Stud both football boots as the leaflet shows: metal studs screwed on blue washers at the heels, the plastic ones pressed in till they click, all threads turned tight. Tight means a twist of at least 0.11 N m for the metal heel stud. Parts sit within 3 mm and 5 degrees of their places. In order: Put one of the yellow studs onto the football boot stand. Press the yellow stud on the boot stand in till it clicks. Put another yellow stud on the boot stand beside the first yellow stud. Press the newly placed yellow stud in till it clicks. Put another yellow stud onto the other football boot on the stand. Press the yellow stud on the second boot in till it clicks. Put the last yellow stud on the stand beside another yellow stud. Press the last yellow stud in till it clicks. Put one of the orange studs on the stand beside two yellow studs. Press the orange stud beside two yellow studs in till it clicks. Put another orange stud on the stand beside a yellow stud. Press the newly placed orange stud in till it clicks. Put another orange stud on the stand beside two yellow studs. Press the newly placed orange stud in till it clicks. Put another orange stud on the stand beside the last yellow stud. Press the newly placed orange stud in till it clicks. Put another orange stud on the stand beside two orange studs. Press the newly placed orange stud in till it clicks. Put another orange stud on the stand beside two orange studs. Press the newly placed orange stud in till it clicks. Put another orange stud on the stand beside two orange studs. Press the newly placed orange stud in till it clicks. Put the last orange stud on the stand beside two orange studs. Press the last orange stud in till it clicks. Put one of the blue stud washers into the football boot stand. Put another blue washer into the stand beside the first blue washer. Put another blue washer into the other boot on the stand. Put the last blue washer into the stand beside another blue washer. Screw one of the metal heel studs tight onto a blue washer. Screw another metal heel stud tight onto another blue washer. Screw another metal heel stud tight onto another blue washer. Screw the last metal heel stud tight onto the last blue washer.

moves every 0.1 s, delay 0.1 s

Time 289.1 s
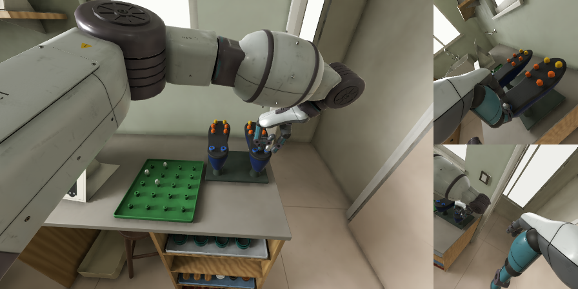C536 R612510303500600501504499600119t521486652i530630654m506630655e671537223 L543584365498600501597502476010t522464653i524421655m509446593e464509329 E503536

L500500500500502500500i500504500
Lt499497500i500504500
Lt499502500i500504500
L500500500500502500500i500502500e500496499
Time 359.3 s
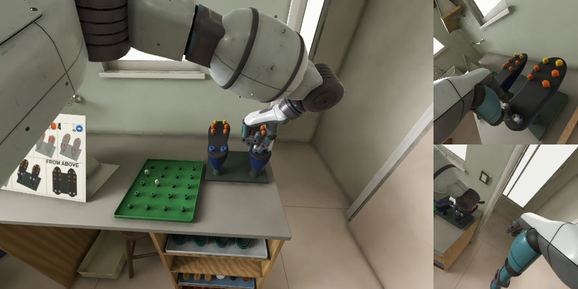C536 R612510303500600501504499600119t521486652i530630654m506630655e671537224 L533585366498600500585502448003t520459653i524427655m509445587e455493324 E503536

L499500502500555499500t503484496i502516495m500500496e439509503
L499500503500555499500t503482495i503518494m500500496e431521504
L499501503500555498500t503480494i503520493m500500496
L500501503500554498500t504478493i504520492e437516495
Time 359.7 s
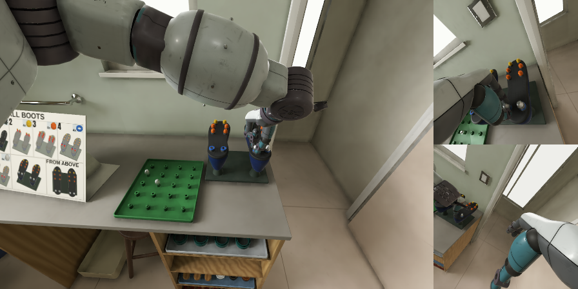C536 R612510303500600501504499600119t521486652i530630654m506630655e671537223 L533584366498600501523502403003t520460653i524428655m509445582e434494324 E503536

L500501502500553498500t504478493m500499498
L500501502500548498500m500499498e452515492
L500501502500543498500
L500501502499539498500
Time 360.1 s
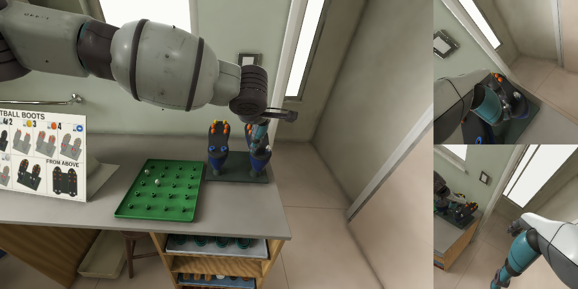C536 R612510303500600501504499600119t521486652i530630654m506630655e671537223 L533584366499600502452502412003t520459653i526429655m509444579e412500322 E503536

L500501502499536499500e478515497
L500501502499531499500
L501501502499519498500
hold
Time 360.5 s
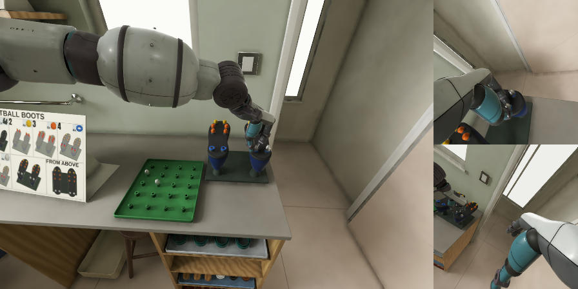C536 R612510303500600501504499600119t521486652i530630654m506630655e671537224 L533584367500600502417502444003t522460653i526429655m509444578e403506321 E503536

hold
hold
L500501500499500500500t501483495i501514495
Lt500494499i500505499
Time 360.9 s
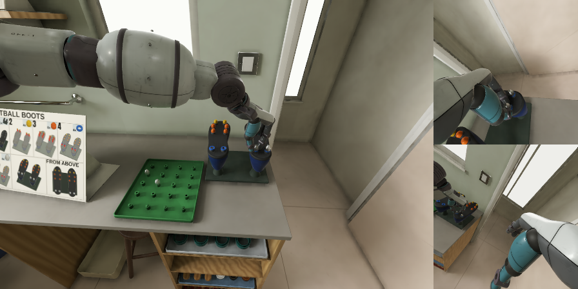C536 R612510303500600501504499600119t521486652i530630654m506630655e671537224 L533584367502600502416503446003t522460653i526429655m509444578e402508321 E503536

L500502500t500501500i501500500
L500502500500498500500i501500500
L499502499501487499500t500501500i500500499e496509501
L498501498502476497500i500499500e494520503
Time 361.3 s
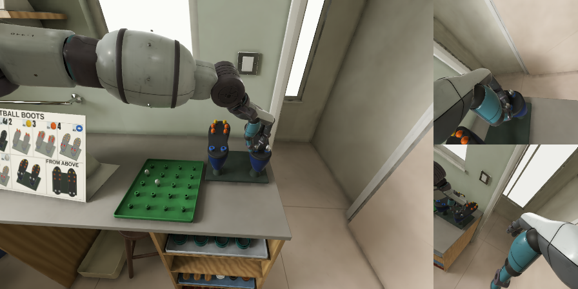C536 R612510303500600501504499600119t521486652i530630654m506630655e671537224 L533584367502600502416503446006t522462654i526427655m509444578e402508321 E503536

L498501498503465497500t501503500i500497500e500531508
L499500499502457498500t501504500i500496500e515525512
L500500499501452499500i500497499
L502500499501448500500t500501500e551492515
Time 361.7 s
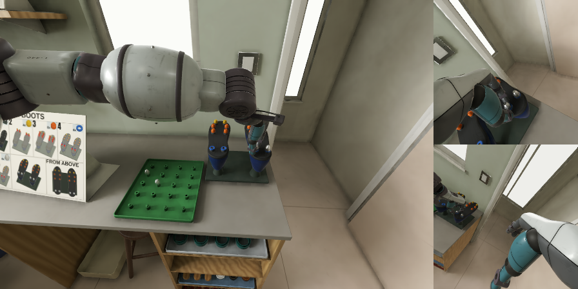C536 R612510303500600501504499600119t521486652i530630654m506630655e671537224 L533584366504600505448506415010t522464654i526423655m509444578e403518324 E503536

L502499498501448501500t499499500i499498500m500501506
L502499498501455502500i498499500m500502509e556486511
Re500499498 L501500498501468502500t499498499m500501511e544486506
L500499500501484502500
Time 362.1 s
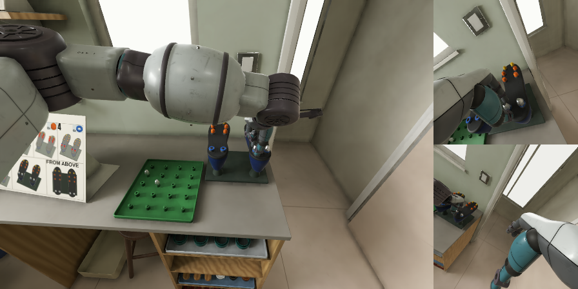C536 R612510303500600501505499600119t521486652i530630654m506630655e671537224 L532585366501600506515506401011t522465654i524421655m509446584e421515329 E503536

Lt500499500m500500503
Lm499500503
hold
Lm500499502
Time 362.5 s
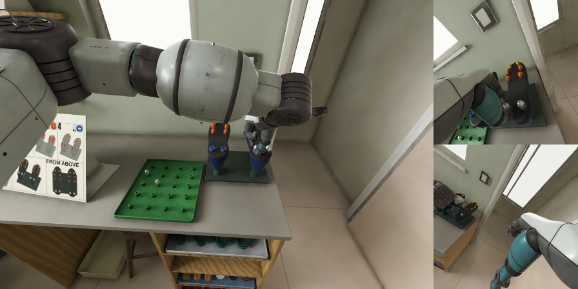C536 R612510303500600501504499600119t521486652i530630654m506630655e671537223 L533585366499600507528507404010t522463653i524421654m508446592e427513329 E503536

hold
hold
hold
L500500500500506500500t500496500i500501501
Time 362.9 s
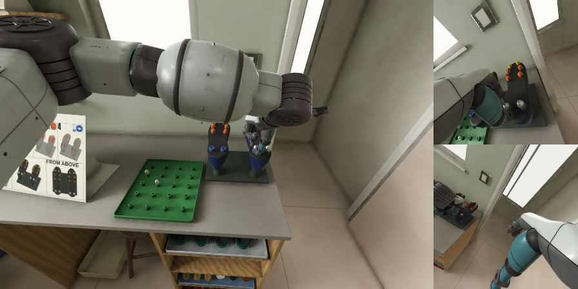C536 R612510303500600501504499600119t521486652i530630654m506630655e671537223 L533585366498600507528507404010t522463653i524421654m509445593e427513330 E503536

L500500499500511500500t500494500i500503501
L499500499500509500500i500504500
L499500500t500500499i501507500
Li501506500
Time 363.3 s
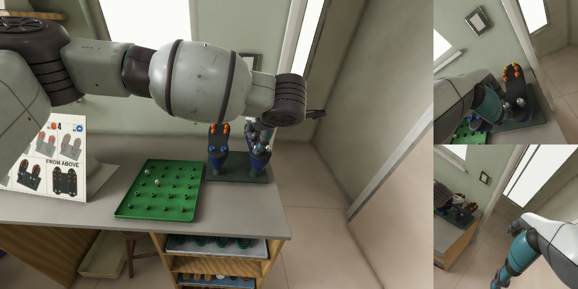C536 R612510303500600501504499600119t521486652i530630654m506630655e671537223 L533584365499600507518507402005t522460654i524423655m509445593e424513329 E503536

Lt500493498i501506498
Lt501480495i502515494m500500497
L500500500500502500500t503471490i504524489m500501496
L500500500500512500500t504470489i505527489m500501496e488499497
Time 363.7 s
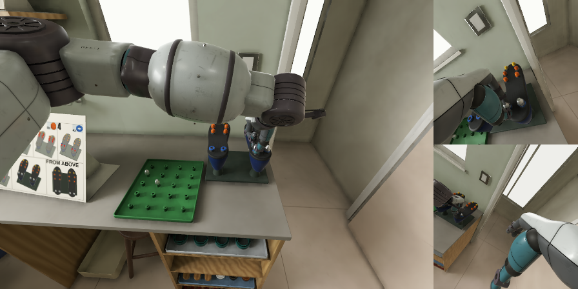C536 R612510303500600501504499600119t521486652i530630654m506630655e671537223 L533585365499600507518507402003t521459653i524427655m509445592e424513329 E503536

L500500501500524500500i505527488m500500496
L499500502500537500500m500500496e458504490
Re500499499 L499501502500545499500m500500496
L500501502500547499500m500500496
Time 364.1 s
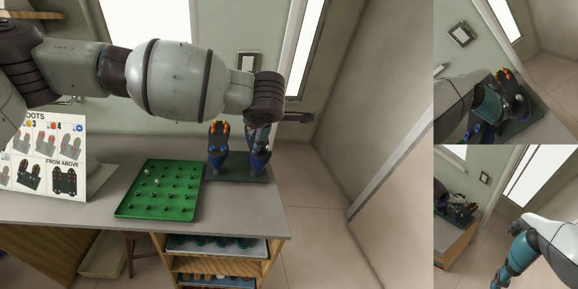C536 R612509303500600501504499600119t521486652i530630654m506630655e671537224 L533584366500600507478507403000t522457653i529427655m509446586e414513327 E503536

L501501502499545499500e462508488
L501501502499540499500t504471489m500500496e473503490
L501501501499535498500
L502500500500524498500e488505496
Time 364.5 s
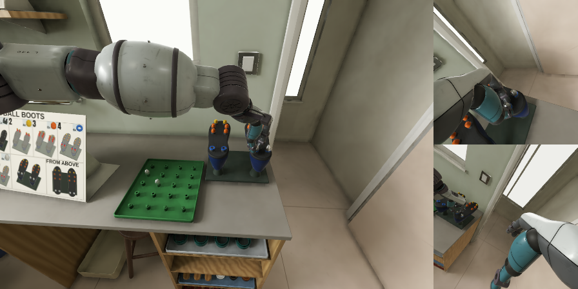C536 R612510303500600501504499600119t521486652i530630654m506630655e671537224 L533584366503600506431506428001t525458653i529427655m509446582e400515322 E503536

L501501500m500499498
L500501501499494499500
L499501503499481500500
L499501504500481500500
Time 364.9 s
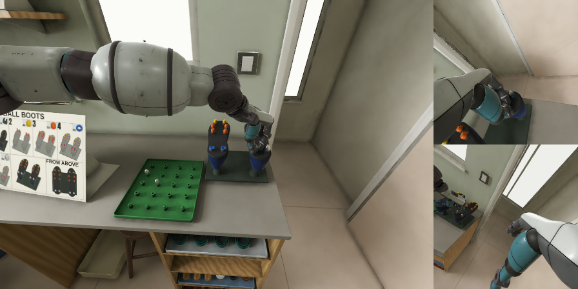C536 R612509303500600501504499600119t521486652i530630654m506630655e671537225 L533584365506600504420507440000t523457653i530430654m509445579e398516322 E503536

Lt505472489i499523490m500499500
Lt507471488
hold
Lt507474490
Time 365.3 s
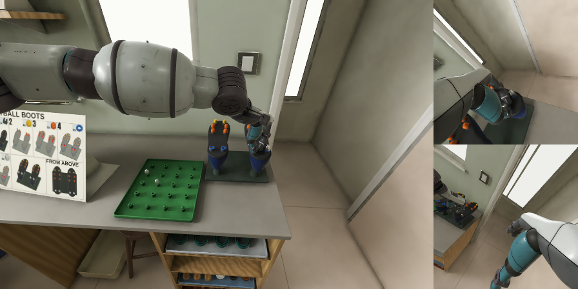C536 R612509303500600501504499600119t521486652i530630654m506630655e671537225 L533584365505600505430507429000t522456653i531432654m509444579e399515322 E503536

Lt503488497i498510496
Lt499500500i499500500
Lt499501500
Li500499500
Lt500499499
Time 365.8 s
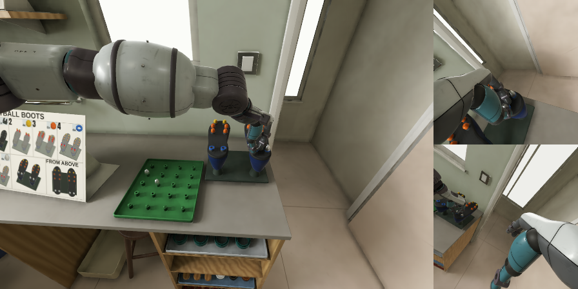C536 R612510303500600501504499600119t521486652i530630654m506630655e671537224 L533584365505600505430507429002t522459653i531430654m509444579e399515322 E503536

Lt500501499i500498499m500501501
Lt499505499i499494500m500501503
L499500502500499500500t499506499i496490500m500501508
Lt499505500i494490500m500502509
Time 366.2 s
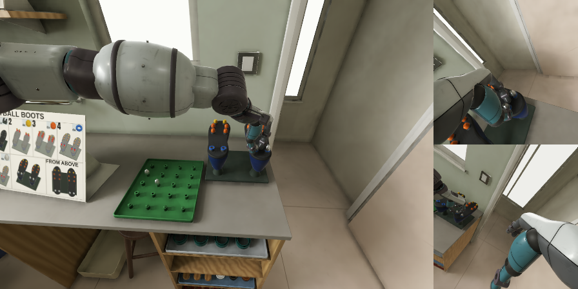C536 R612510303500600501504499600119t521486652i530630654m506630655e671537224 L533584366505600505431507428005t522461653i531427654m509445579e399515322 E503536

Lt500502501i494495501m500500509
L500500499t500500501i496500501
Lm500499503
Lt500499500m500500502
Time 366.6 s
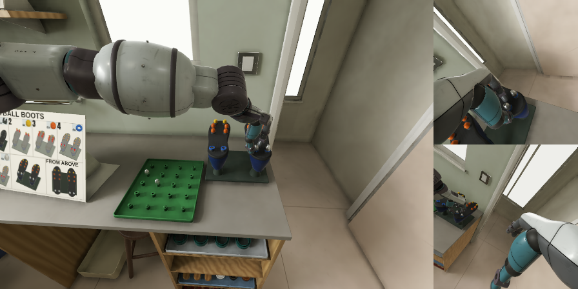C536 R612509303500600501504499600119t521486652i530630654m506630655e671537224 L533584366505600505431507428015t521466653i524417655m509446591e400515322 E503536

hold
Li499500500
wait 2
L500493500t500502500i500498500e499492498
L498486500
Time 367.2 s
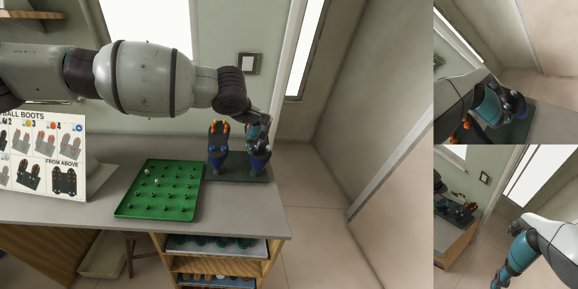C536 R612510303500600501504499600119t521486652i530630654m506630655e671537224 L533584366505600505431507428014t521466653i523418655m509446593e400515322 E503536

L491478499
L481478498500501500500
L465482498500502500500e467494482
L452491497499503500500e456499476
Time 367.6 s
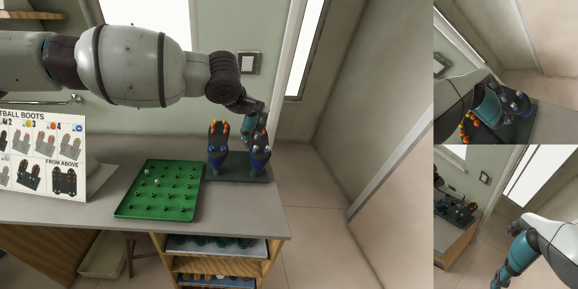C536 R612510303500600501504499600119t521486652i530630654m506630655e671537224 L527576366505600506430508428016t521467653i523417655m509446593e395511319 E503536

L444496496499505501500e452503472
L443498496499506501500e452508470
L444499496499506501500e455510469
L444500496498506501500e456511467
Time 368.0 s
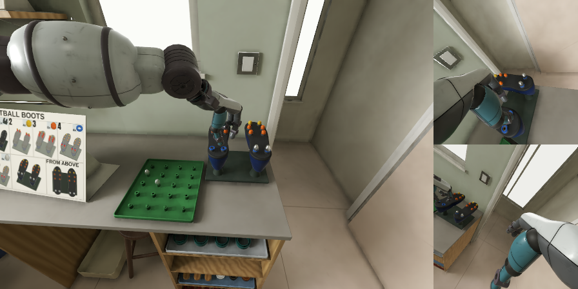C536 R612510303500600501504499600119t521486652i530630654m506630655e671537223 L508574364505600505426507433017t521468653i523417655m509446593e377512308 E503536

L443499496498506501500e458511465
L443500496498506501500e462512465
L444505496499506501500e466515466
L446512496499507501500e469518467
